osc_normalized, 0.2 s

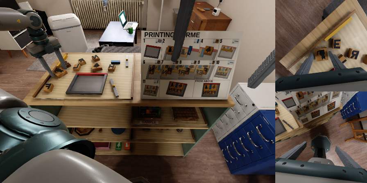R 359 43 333, 0 0 -100, 0 -100 0, 128. L 337 734 38, 0 0 -100, 100 2 0, 68. Base. Camera 119 48 471, 56 38 -73, 56 -83 0

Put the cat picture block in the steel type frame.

[0.000, 0.000, 0.000, 0.000, 0.000, 0.000, -1.00, 0.000, 0.001, -0.002, 0.000, 0.000, 0.000, -0.07, 0.000, 0.000, 0.000]
